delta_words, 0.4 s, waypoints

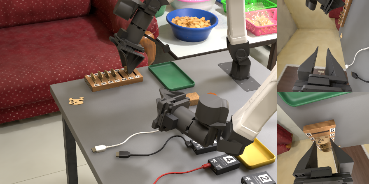R -16 754 1353, -46 86 -21, 41 0 -91, 44. L 78 657 1028, -71 -9 70, -20 98 -8, 28. Camera 797, 1 53 85, 100 -2 0

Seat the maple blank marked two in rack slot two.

R right 2 down 2 tipaway 0 open 15 L right 0 tipaway 0
